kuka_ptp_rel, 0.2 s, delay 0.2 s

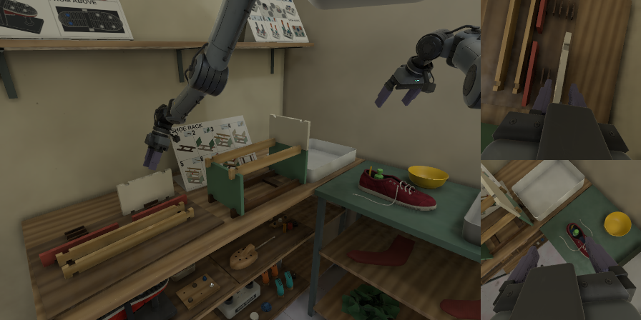R joints -29 -5 5 136 -59 -69 25, 329 -135 405, 49 28 -83, 50 -87 0, 94. L joints -11 22 42 58 14 -75 96, 86 711 174, -44 22 -87, 45 89 -1, 36. Torso joints 779. Base. Camera -697 54 565, 88 31 -37, 33 -94 -3

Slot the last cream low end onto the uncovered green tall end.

L: PTP_REL {A1 1.65, A2 1.31, A3 0.24, A4 -5.69, A5 -0.81, A6 3.75, A7 0.24}
